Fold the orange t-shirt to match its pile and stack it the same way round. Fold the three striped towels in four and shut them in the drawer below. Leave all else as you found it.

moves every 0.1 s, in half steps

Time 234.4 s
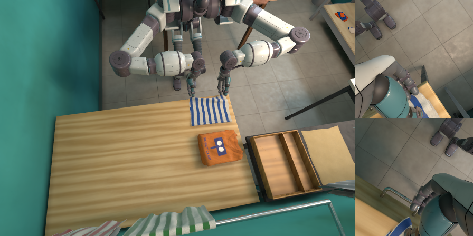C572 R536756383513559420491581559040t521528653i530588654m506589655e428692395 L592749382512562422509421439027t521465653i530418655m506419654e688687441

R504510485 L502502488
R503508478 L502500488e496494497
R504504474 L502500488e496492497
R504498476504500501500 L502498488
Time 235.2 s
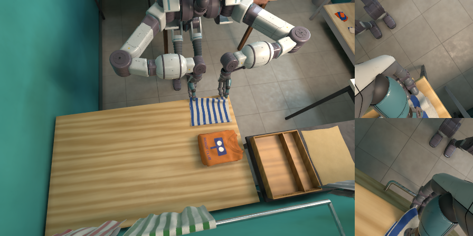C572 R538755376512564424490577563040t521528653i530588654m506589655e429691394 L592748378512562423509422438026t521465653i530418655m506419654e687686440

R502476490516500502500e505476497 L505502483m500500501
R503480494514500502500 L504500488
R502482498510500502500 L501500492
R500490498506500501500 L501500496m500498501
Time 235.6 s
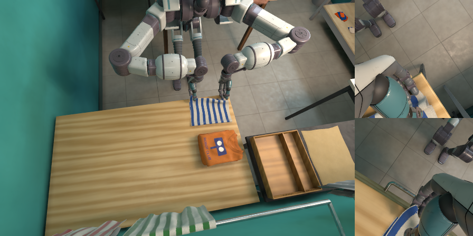C572 R538751375511571431489570570040t521528653i530588654m506589655e430687394 L593748375512562422510421439026t521465653i530418655m506420654e687686440

hold
hold
hold
R500502502t500502500i500499500m500498500 L502494498504500501500m500498500
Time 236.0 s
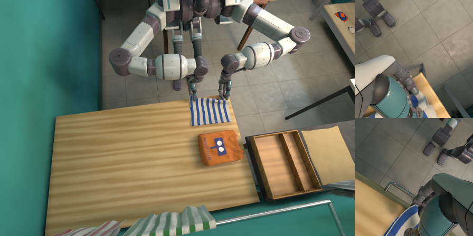C572 R538751375511572431489570571040t521528653i530588654m506589655e430687394 L593748375512562422510421439026t521465653i530418655m506419655e687686440

R499504504t500505500i500496500m500495500 L503488496506500501500
R499504504m500495500 L503486492508500501500
R499504504t500504500i500496500m500495500 L502490490508500501500m500501500
R499504504t500503500i500496500m500495500 L502496484510500502500
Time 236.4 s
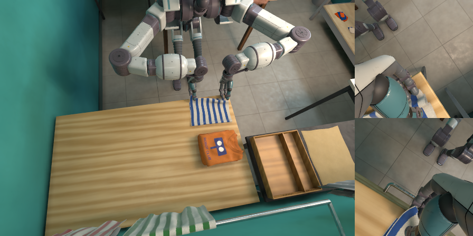C572 R538752376511572431489570571029t522533653i530584654m506583655e430687394 L594746374512566426510425435027t521465653i530418655m506418655e687685440

R499504504t500503500i500496500m500495500 L503500482510500502500
R499504504t500503500i500496500m500495500 L503502482510500502500
R499504504t500503500i500495500m500494500 L500506488508500501500
R499504504t500503500i500495500m500494500 L501514492506500501500
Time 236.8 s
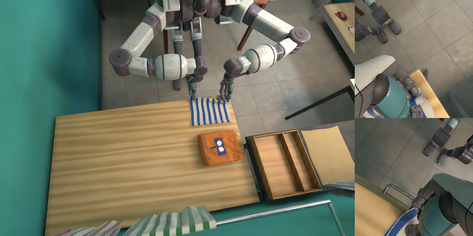C572 R538753377511572431489570571020t522537653i530578655m506576655e430688394 L594747371511571430511430430026t521465653i530418655m506419655e685685438

R499504504t500504500i500495500m500494500 L501522496504500501500
R499504504t500504500i500495500m500500499 L500516502
R499504504t500504500i500495500m500501499 L498508510
R499504504t500504500i500495500 L497502518m500498500
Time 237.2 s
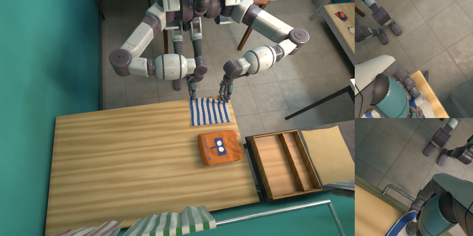C572 R538753377511572431489570571011t522541653i530572655m506574654e430689394 L594749372511572431512430429025t521465653i530418655m506421654e685686438

R499504504t499504500i500495500 L497502522m500497500
R499504504t499504500i500495500 L496502526m500496501
R499504504t500504500i500495500 L496502526m500496501e503494505
Rt500504500i500494500 L496502526m500495501
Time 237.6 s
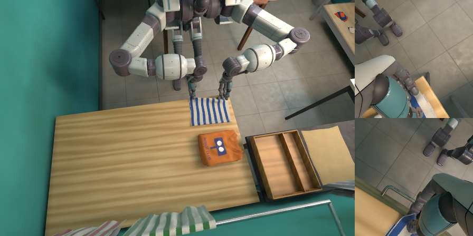C572 R537754378511572431489570571004t521546653i530566655m506575654e430689394 L593749377511572431512430429025t521465653i530418655m506421654e686686439

R500502502t500504500i500494499 L496502524
Rt500505500 L497502520m500495502
Rt500506500 L498498514m500499501
Rt501505498i500495498m500499500 L499490506
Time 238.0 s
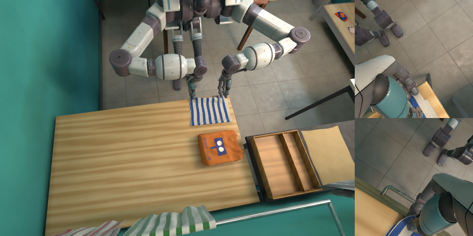C572 R537754378511572431489570571002t521547654i530565655m506575654e430689394 L592749380511572431512430429027t521465653i530419655m506417655e687686440

Rt502512496i499489496m500496499 L500482498
Rt502518493i499485494m500494498 L502484488m500501500
Rt502519493i499485494 L503494480
Rm500497499 L506500475
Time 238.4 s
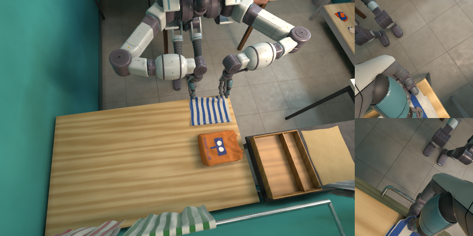C572 R537754378511572431489570571000t520549653i530564655m506569652e430689394 L593747378511572431512430429027t521465653i530418655m506418655e687685439

L504502474m500501499
L503510482
L501518494
L499516504
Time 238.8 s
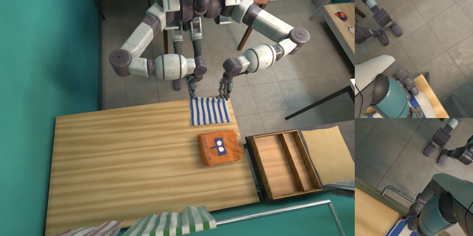C572 R537754378511572431489570571000t520549653i531564655m506569652e430689394 L593749375511572431512431429026t521465653i530418655m506420653e686686439

L498506510
L498504514m500497501
L497504518m500496502e502494502
L497504520
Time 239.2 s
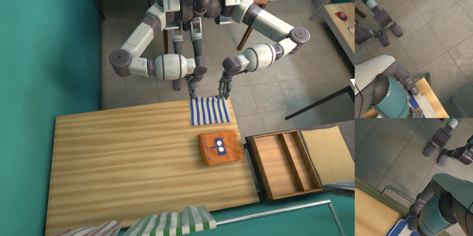C572 R537754378511572431489570571000t520549653i531564655m506569652e430689394 L593749378511572431512430429025t521465653i530418655m506422653e686686439

L497502520m499494502
L498502516
L498498512m499496501
L499492506
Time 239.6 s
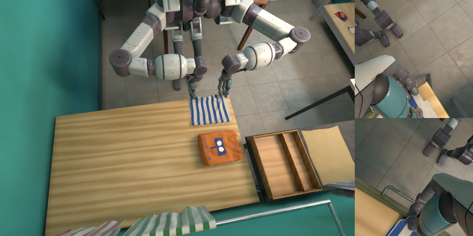C572 R537754378511572431489570571000t520549653i531564655m506569652e430689394 L592749381511572431512430429027t521465653i530418655m505418655e687686440

L499482504m500497501
L499482508496500499500m501500500
L498488516492500499500m501502499
L496496526488500498500
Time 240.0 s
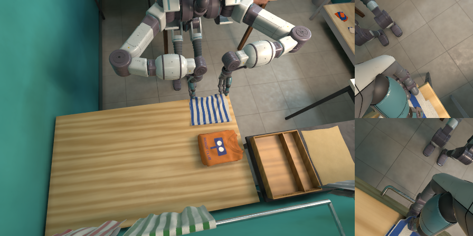C572 R537754378511572431489570571000t520549653i531564655m506569652e430689394 L592746383511569429511428432027t521465653i530418655m506417655e688684440

L493498531488500498500
L493500531490500498500m500501500
L494500527492500499500
L496500515
